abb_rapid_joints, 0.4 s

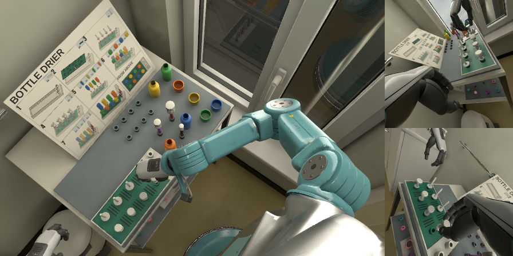R joints 32 40 -51 127 24 -76 38, 414 -121 97, 0 0 -100, 90 43 0, 16, tips 15 29 124, 21 60 125, 5 59 125. L joints 83 44 -102 87 101 -34 -32, 521 165 83, 0 0 -100, -44 90 0, 30, tips 15 -24 125, 21 -69 126, 4 -69 125. Torso joints 317. Base. Camera 216 -3 1035, 18 -31 -93, -85 -53 1
T_ROB_R: MoveAbsJ [32.4,39.6,-50.9,126.6,24.3,-76.1,37.5], vmax, fine, tool0;
T_ROB_R: g_MoveTo 16.0;
T_ROB_R: Set_thumb [15.5,28.8,124.3];
T_ROB_R: Set_index [21.4,60.1,125.0];
T_ROB_R: Set_middle [4.5,59.5,125.4];
T_ROB_L: MoveAbsJ [82.9,43.9,-102.0,86.7,100.7,-34.2,-31.6], vmax, fine, tool0;
T_ROB_L: g_MoveTo 30.0;
T_ROB_L: Set_thumb [15.2,-24.0,124.6];
T_ROB_L: Set_index [20.8,-69.3,125.6];
T_ROB_L: Set_middle [3.7,-68.8,125.2];
Set_torso [317.5];
Set_base [0.0,0.0,0.0];

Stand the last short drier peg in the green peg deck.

T_ROB_R: MoveAbsJ [31.2,39.5,-51.5,125.4,22.7,-74.3,37.3], vmax, fine, tool0;
T_ROB_R: g_MoveTo 1.1;
T_ROB_R: Set_thumb [15.4,33.3,123.5];
T_ROB_R: Set_index [21.2,58.3,124.7];
T_ROB_R: Set_middle [4.7,57.1,124.6];
T_ROB_L: g_MoveTo 30.2;
T_ROB_L: Set_thumb [15.1,-24.2,124.5];
T_ROB_L: Set_index [20.8,-69.7,125.6];
T_ROB_L: Set_middle [3.7,-68.9,125.2];
